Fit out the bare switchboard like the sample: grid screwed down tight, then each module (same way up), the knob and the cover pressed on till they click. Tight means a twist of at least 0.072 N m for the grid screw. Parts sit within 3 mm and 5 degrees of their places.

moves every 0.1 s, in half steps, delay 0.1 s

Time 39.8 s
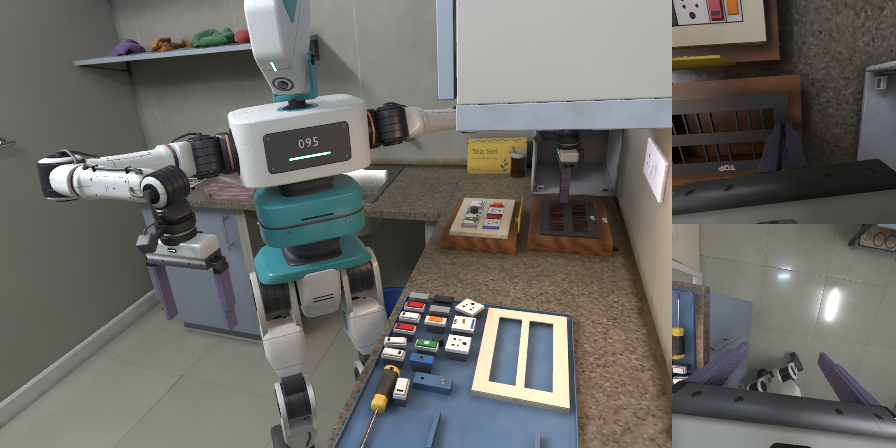C523 R424627440500600500407500537128e359561478 L666657613500600500540500592008e591581612

L500502498500610500500
L500502498500612500500
L500502498500612500500
L500502498502610500500
L500502498502610500500
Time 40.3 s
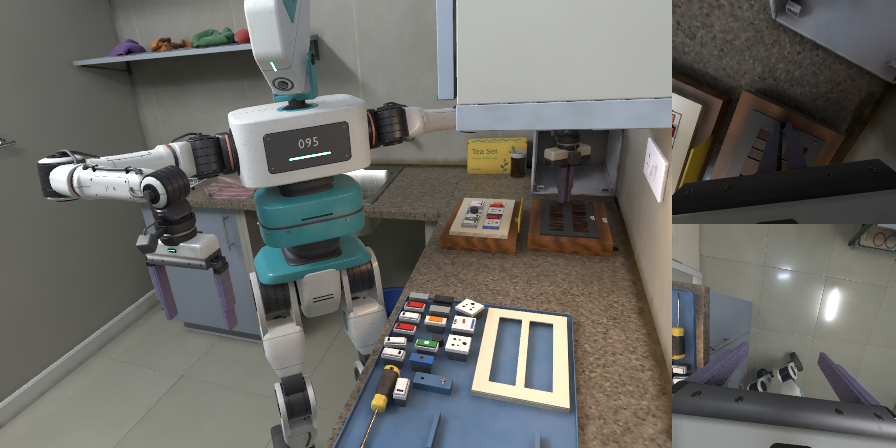C523 R424627440500600500407500537128e359561478 L666657613500600500600500499008e591581612

L500502498500610500500
L500502498500610502500
L500502498500610502500
L500502498500602500500
L500502498500564500500
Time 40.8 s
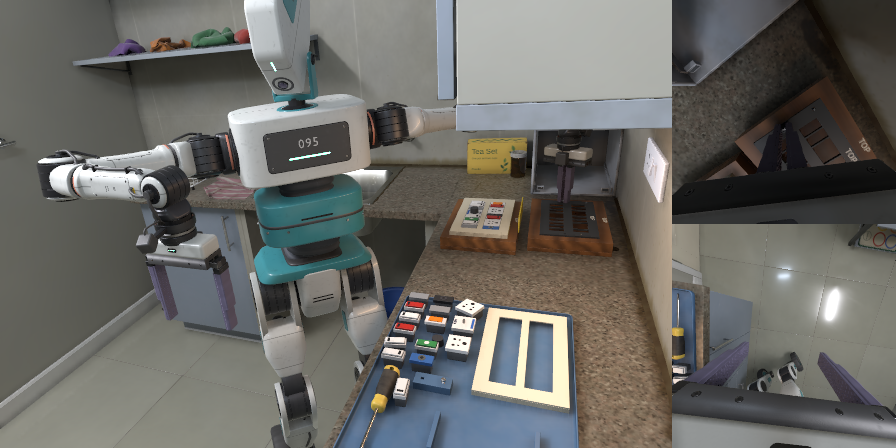C523 R424627440500600500407500537128e359561478 L666657613500600500557500418008e591581611

hold
hold
hold
L500502498498500500510
hold
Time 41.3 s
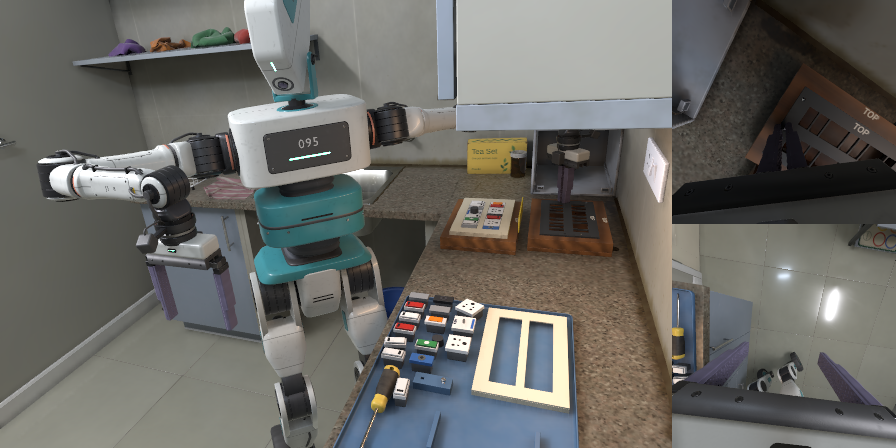C523 R424627440500600500407500537128e359561478 L666657613500600500532500405008e591580611

hold
hold
L500488500
L500468500
L495448495
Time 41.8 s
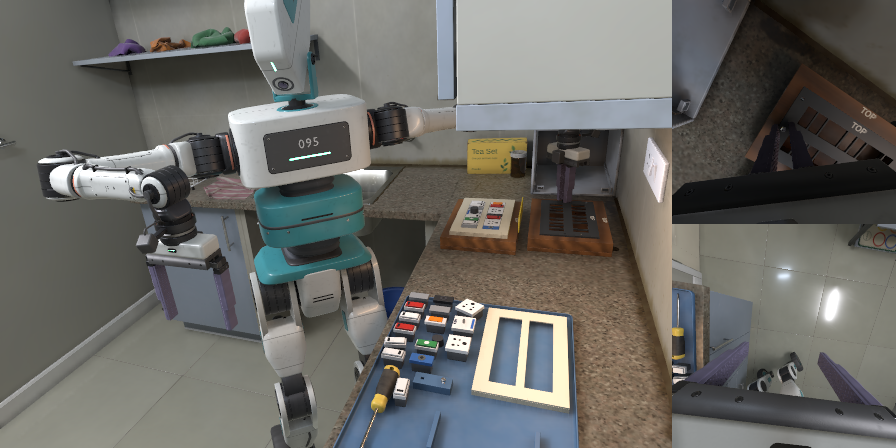C523 R424627440500600500407500537128e359561478 L666655612500600500532499405018e591580612

L486432486
L470442463500504500536
L446470434500508502500
L429492414500508502500e464512538
L422500402500508500500
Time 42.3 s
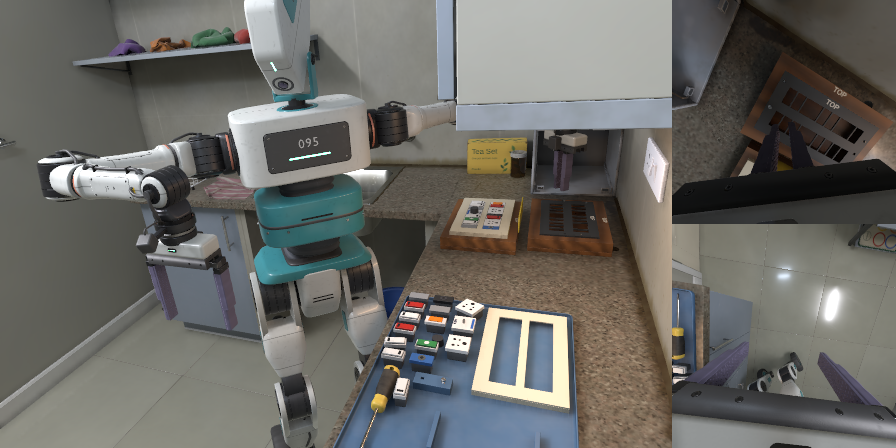C523 R424627440500600500407500537128e359561478 L657642601500600500528500404018e585576619

L417502397498510502500
L413502395498510502500
L413502395498510502500e496508502
L413502395498510502500e509508491
L415502393498510502500e516504484
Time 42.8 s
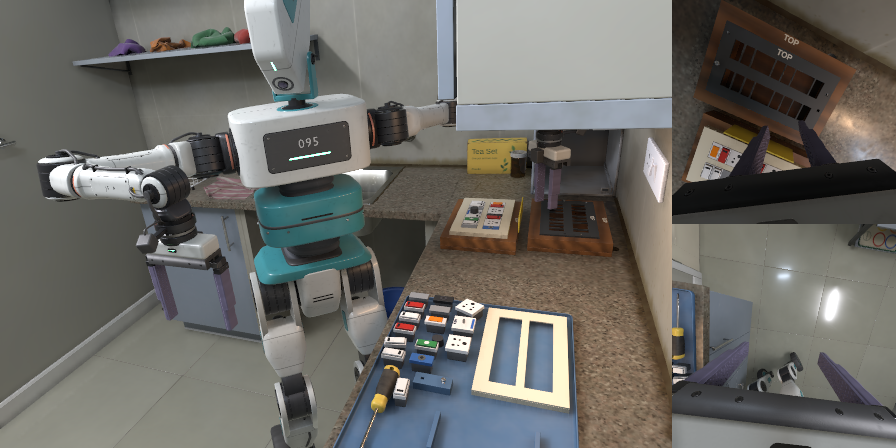C523 R424627440500600500407500537128e359561478 L634642573501600501519500402054e579578625

L413502393498510504500e525502475
L413500393498510504500e534496466
L415502393498510502500e543494453
L415502393498510502500e548490444
L415500395498510502500e552490427
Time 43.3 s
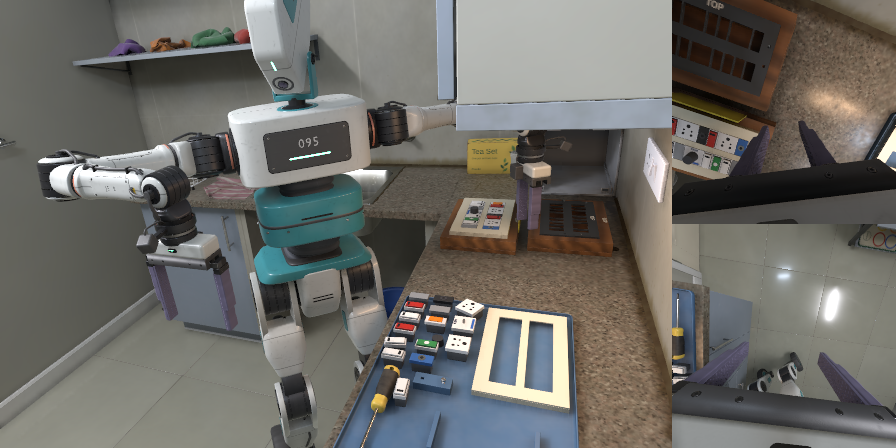C523 R424627440500600500407500537128e359561478 L611642544501600501510501400054e587578617

L415500395498510502500
L415500395498510502500
L415500397500510502500
L415500397500510500500
L415500397498510500500
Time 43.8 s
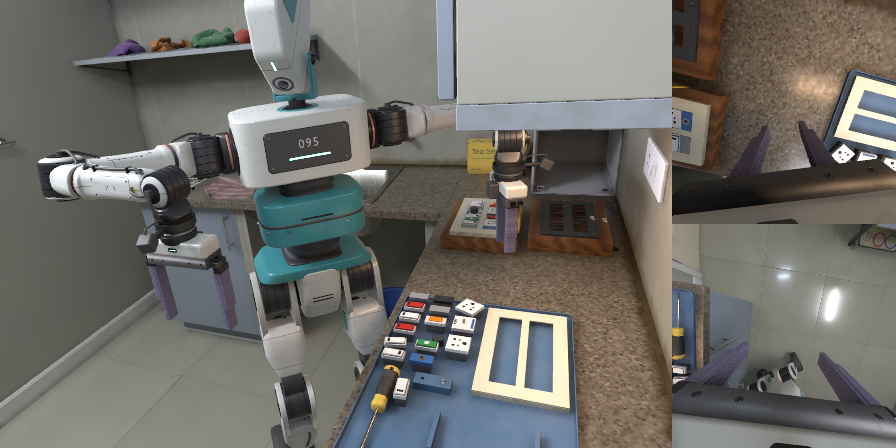C523 R424627440500600500407500537128e359561478 L588642515500600501500501400054e602573591

L417500397498510502500
L417500397498510502500e500480367
L417500397498510500500e486476365
L417498397498510500500
L417500397498512500500
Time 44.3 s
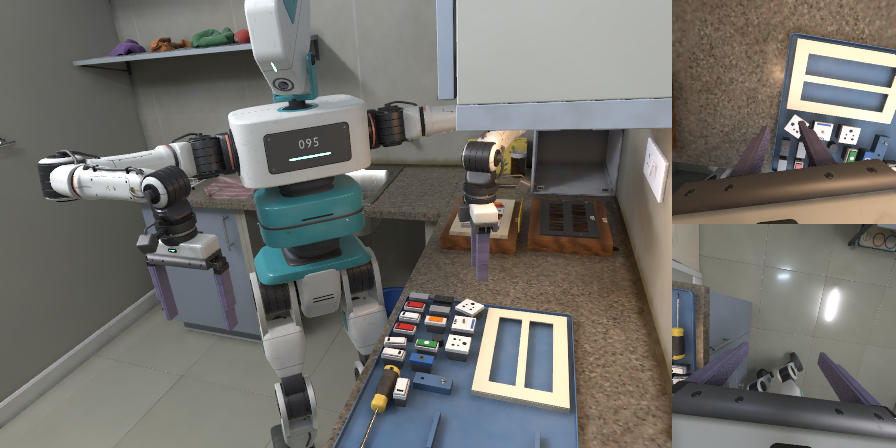C523 R424627440500600500407500537128e359561478 L565642486501600501490501400054e604568553

L417500397498512502500
L417500395498510502500
L417500395498510500500
L417500397498510500500e418500399
L417500397498510500500e409498408
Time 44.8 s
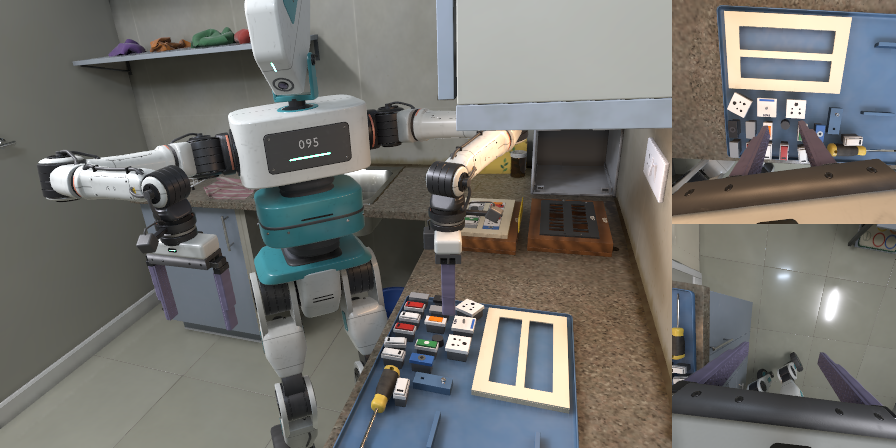C523 R424627440500600500407500537128e359561478 L541642457500600501480501402054e589567519

L419500395496512500500e399506415
L421500396496510500500e390510424
L428502406498508500500e388508441
L436504415498508500500e386512453
L457524441496506498500e416524470
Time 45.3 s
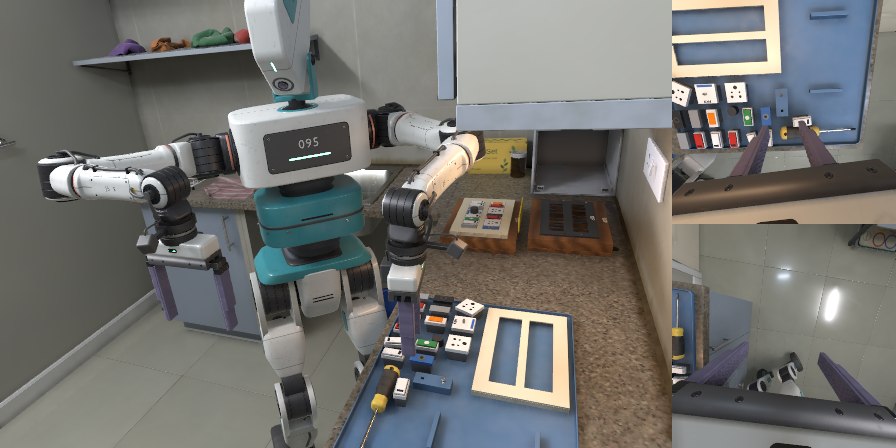C523 R424627440500600500407500537128e359561478 L519643430500600502472501404054e559568496

L480546468496504498500e454530487
L496550486
L502542496
L502526498
hold
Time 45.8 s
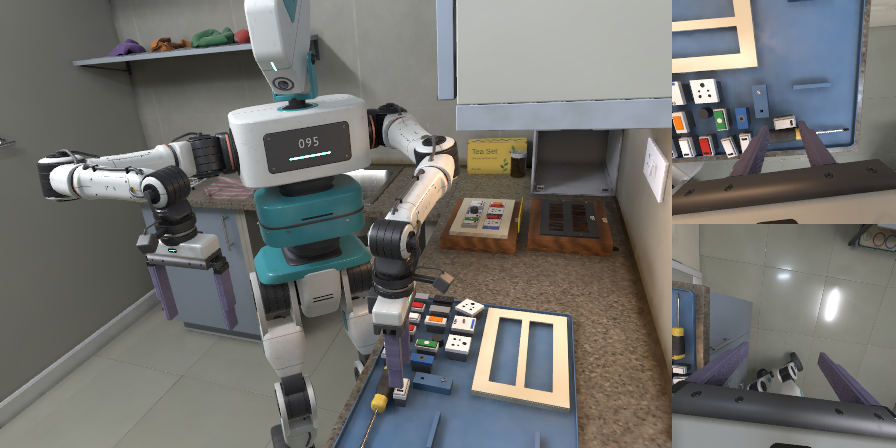C523 R424627440500600500407500537128e359561478 L514653424500600500469500405054e545575491

hold
hold
hold
L502514498
L502530496
L500534498
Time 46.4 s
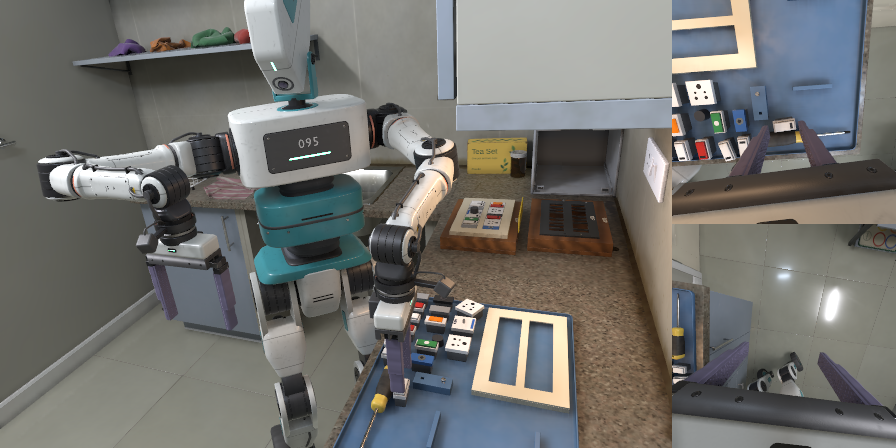C523 R424627440500600500407500537128e359561478 L515657423500600500470500405054e544578491

L500528498
L500518500
L500510500
hold
hold
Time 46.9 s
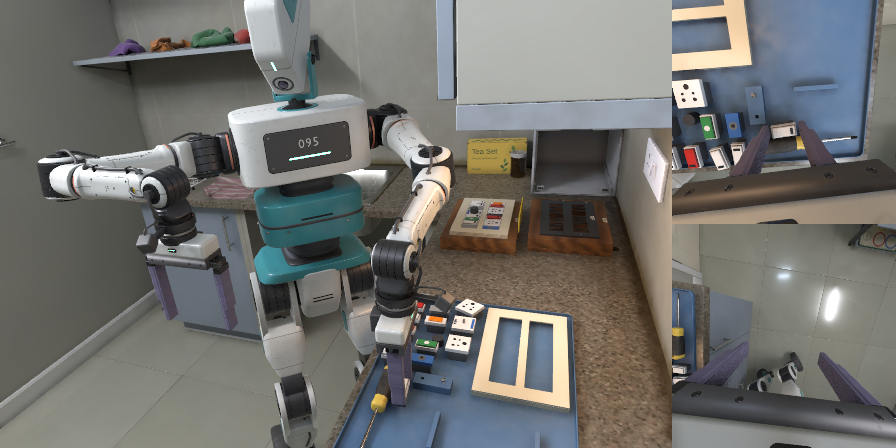C523 R424627440500600500407500537128e359561478 L515662423500600500470500405054e543581491

L500500500500500500460
L500500500500500500460
L500500500500500500460
hold
hold
hold
hold
L500500500500500500490
L500500500500500500490
L500500500500500500490
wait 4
L500480500
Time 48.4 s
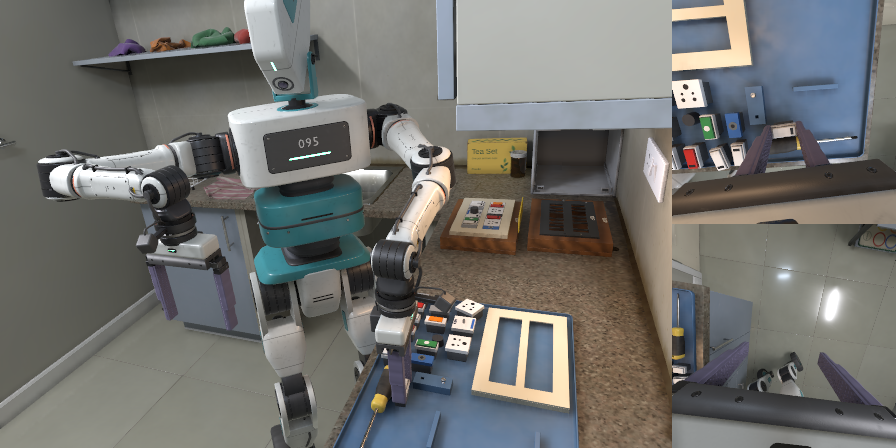C523 R424627440500600500407500537128e359561478 L515662423500600500469500405044e543581491

L502458500
L509440509
L517436522e547458509
L538456550e585462524
L559484578e612478543
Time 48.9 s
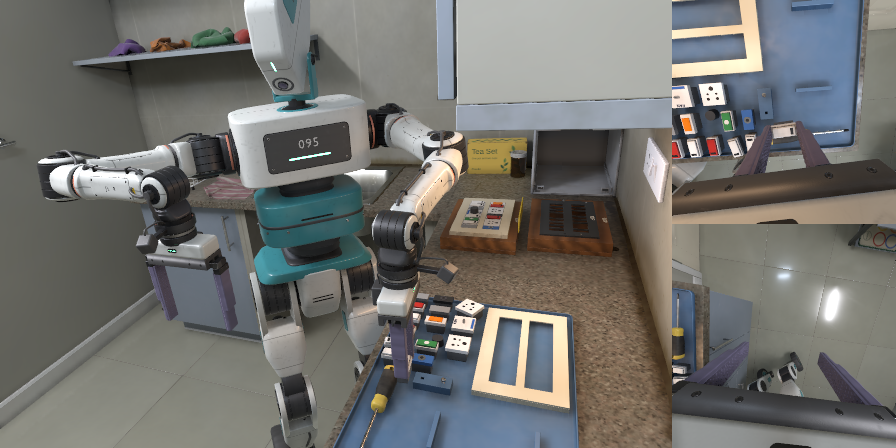C523 R424627440500600500407500537128e359561478 L518649426500600499469499405044e549574492

L573498592e618484559
L578502598
L578502600
L578500602
L580500601
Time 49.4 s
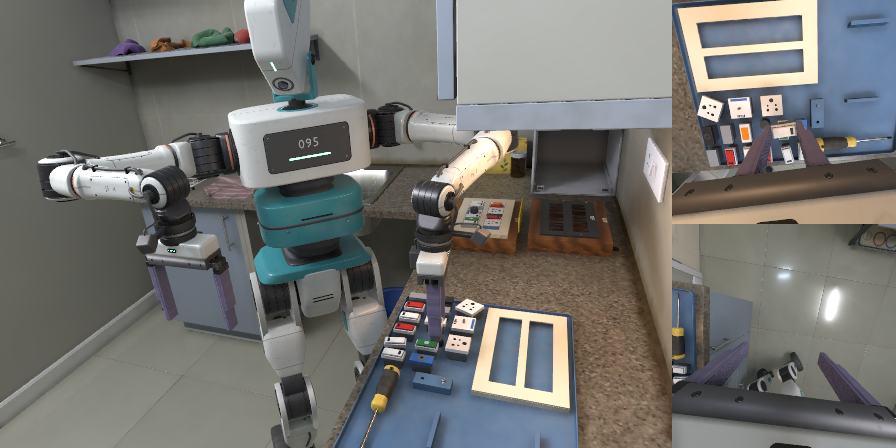C523 R424627440500600500407500537128e359561478 L538648452500600499469499405044e580569510

L580502599e572492596
L578502600
L578502600
L580502599
L580502599
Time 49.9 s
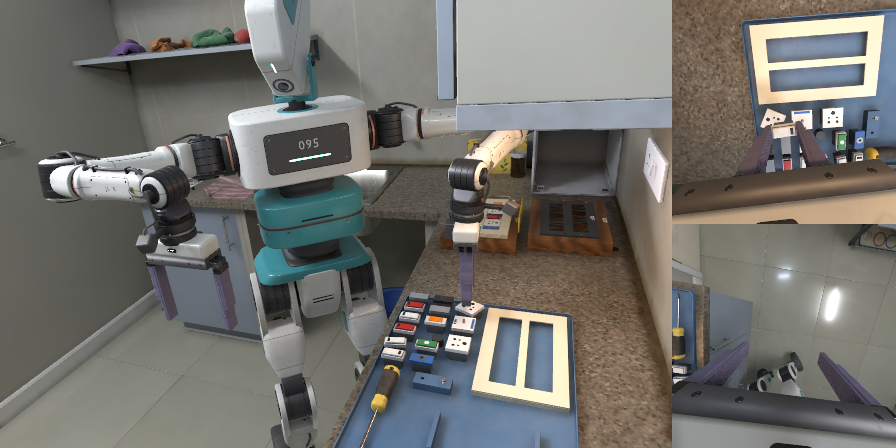C523 R424627440500600500407500537128e359562478 L560648480500600499469499405044e600569539

L575502594
L569506587502498500500
L547524559
L521546528502500500500e501504524
L505550507
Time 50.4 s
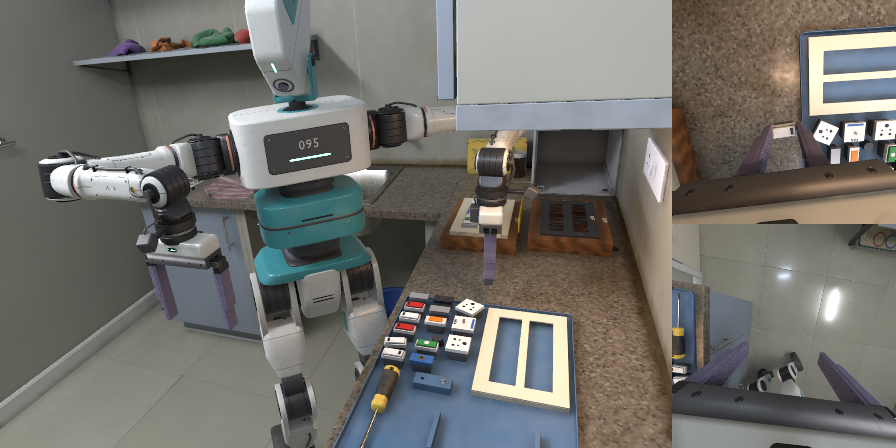C523 R424627441500600500407500537128e359562478 L576652501500600500470499404044e606572569

L500540500
L500524500
hold
hold
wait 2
L500512500
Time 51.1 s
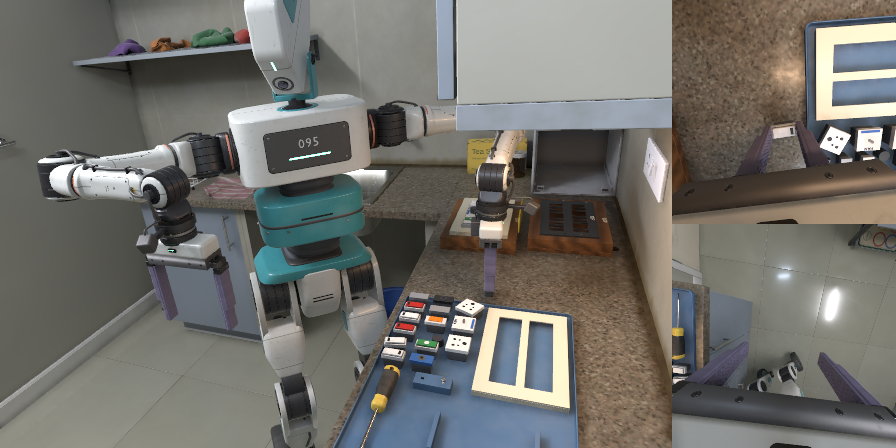C523 R424627440500600500407500537128e359561478 L577659502500600500470500405044e606573569

L500522500
L500520500
L500512500
L500506500
hold
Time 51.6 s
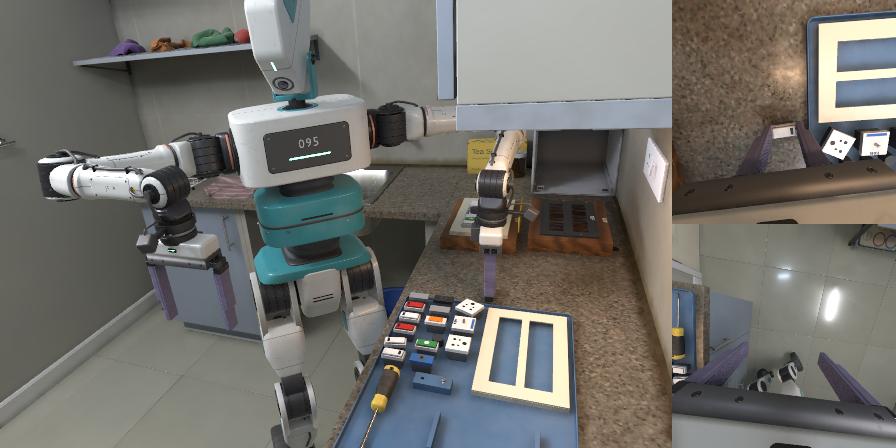C523 R424627440500600500407500537128e359561478 L577663502500600500470500405044e606573568

hold
L500500500
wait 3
L500500500500500500510
L500500500500500500509
hold
hold
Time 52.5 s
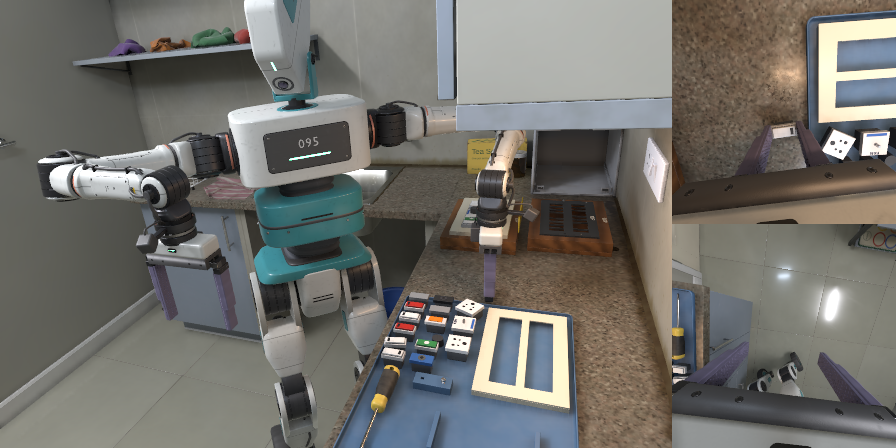C523 R424627440500600500407500537128e359561478 L577663502500600500470500405054e606573568

L500494500
L500478500
L500456500
L500432500
L497420492502498500500
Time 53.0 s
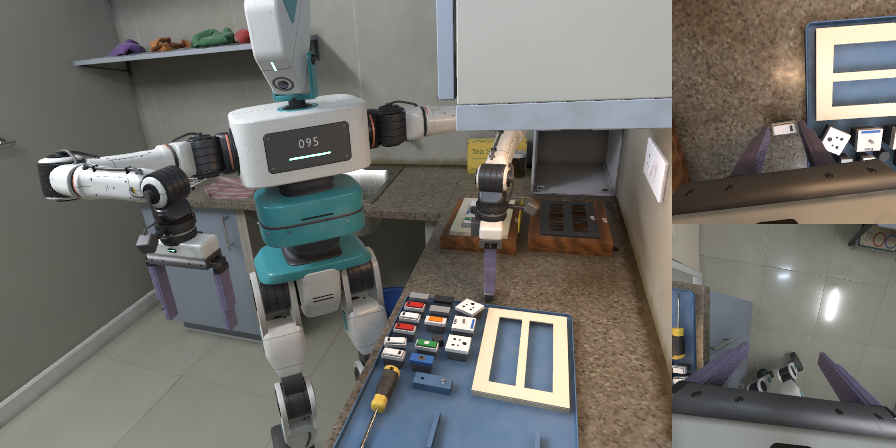C523 R424627440500600500407500537128e359561478 L577657502500600500470500405053e606573569

L487424473502490500500
L472444449500478500465
L454474421500466500500
L442494402502458500500e482482379
L439500394500454500500e469484375
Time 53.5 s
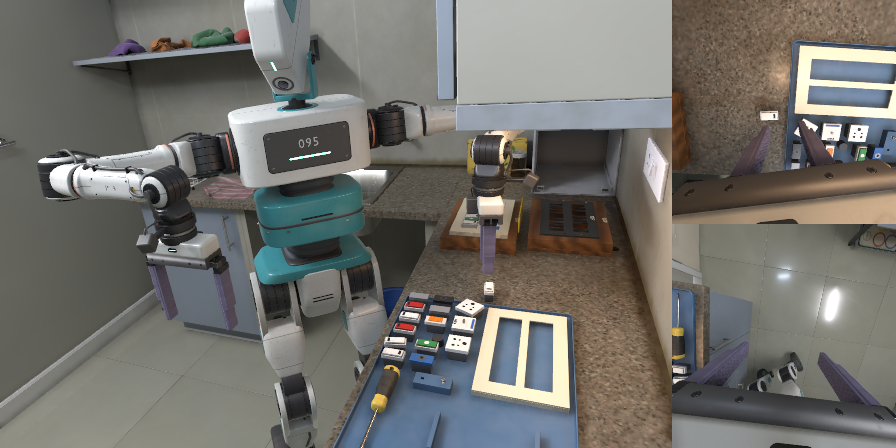C523 R424627441500600500407500537128e359561478 L571641491500600500486500401047e605569557

L439500394498454500500e460488386
L439502396498456500500
L441500394498456500500
L439500396498454500500
L439500396498454500500
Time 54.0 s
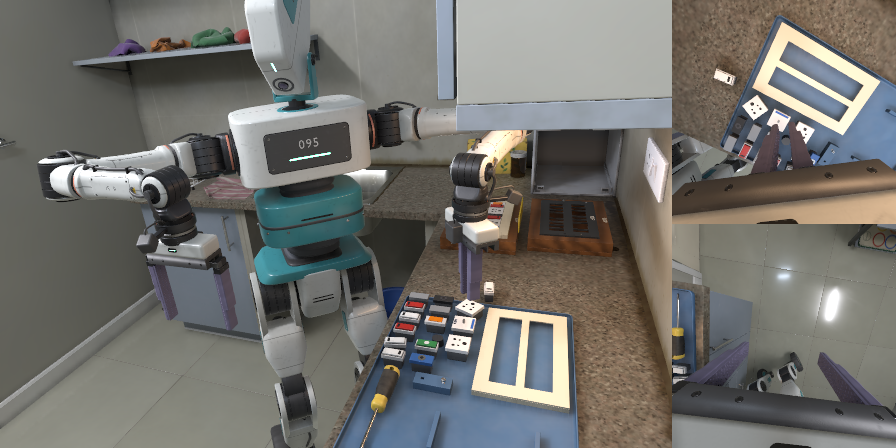C523 R424627440500600500407500537128e359561478 L554641461500600501529501404018e593566525

L441502394498456500500
L444504398498458500500
L449508409498460500500e409506432
L460522430498468500500
L479540460498484498500
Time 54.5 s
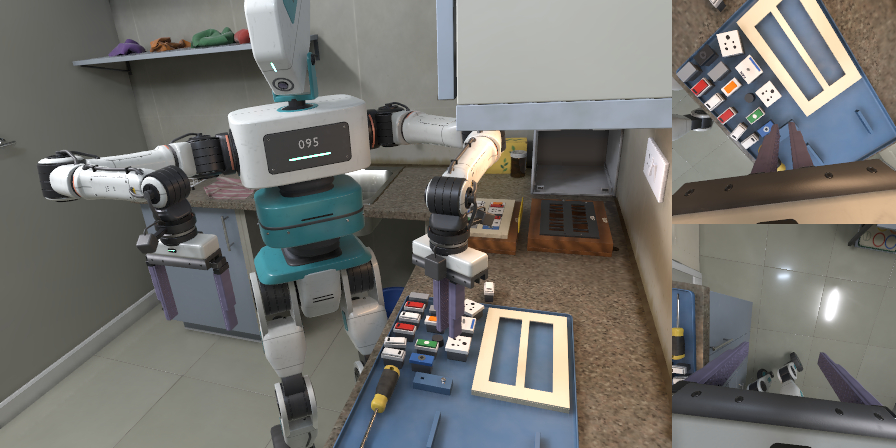C523 R424627440500600500407500537128e359561478 L538641433499600501566501425018e569568501

L496552484498494498500
L504546496
L502532500
L502516500
hold
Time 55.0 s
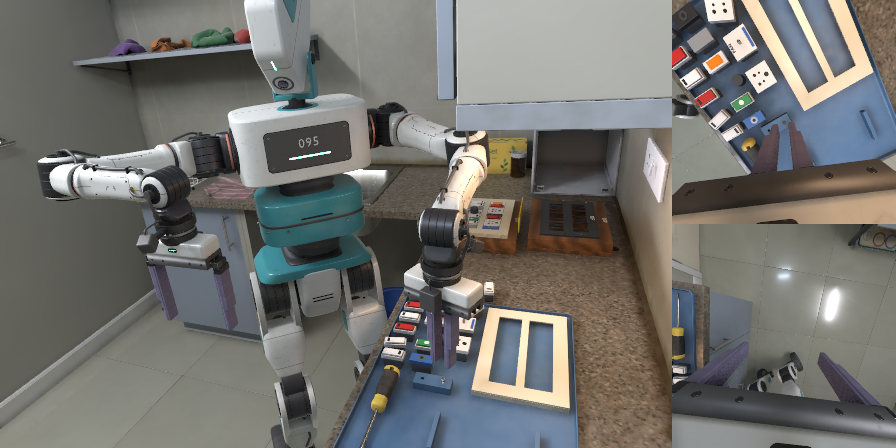C523 R424627440500600500407500537128e359561478 L535652428500600501572500430018e562574497

hold
hold
hold
L500520500
L500538498
L498542498
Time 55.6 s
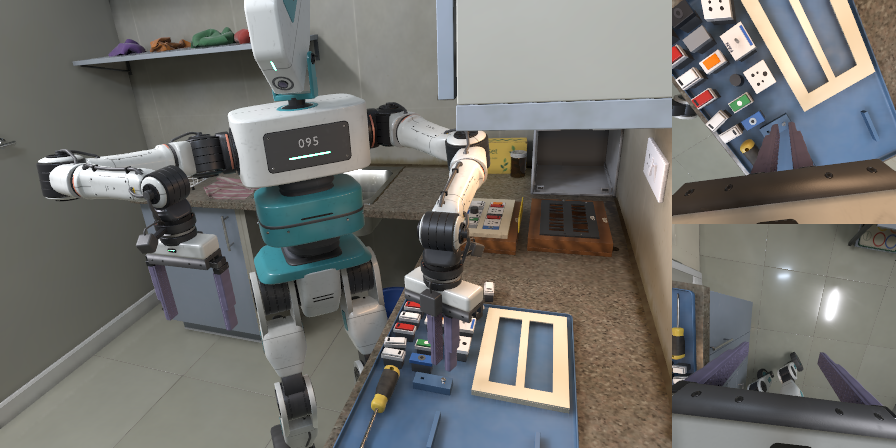C523 R424627440500600500407500537128e359561478 L535655428500600500572500430018e562576497

L498536500498500500500
L500524500
L502512500
L500504500
hold
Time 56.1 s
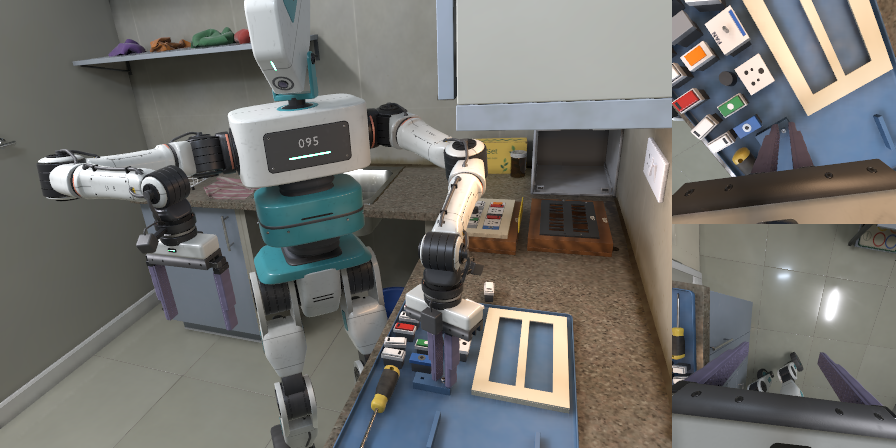C523 R424627440500600500407500537128e359561478 L535663428500600500572500430018e561580497

hold
L500498500500500500482
hold
hold
hold
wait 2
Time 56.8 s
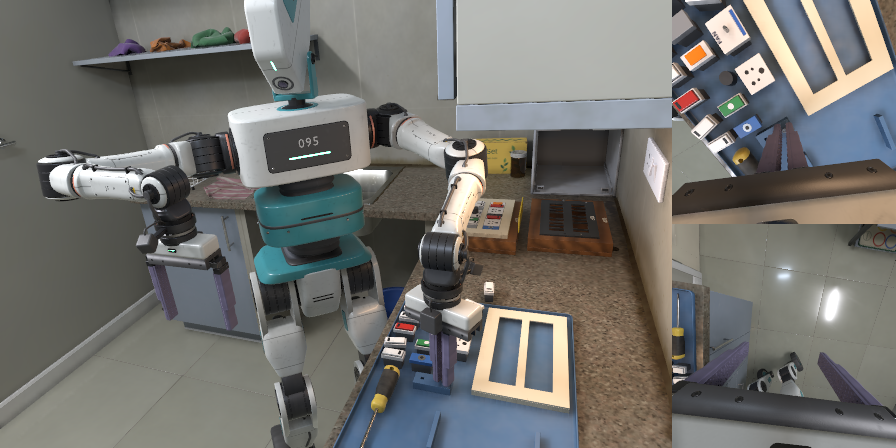C523 R424627440500600500407500537128e359561478 L535663428500600500572500430008e561580497

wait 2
R520502498500500500460 L500480500e502482498
R541506493500500500460 L500456500
R567508490500500500460 L502430500
R589510488500500500460 L502412502
R607512483500500500460 L511410511502490500500
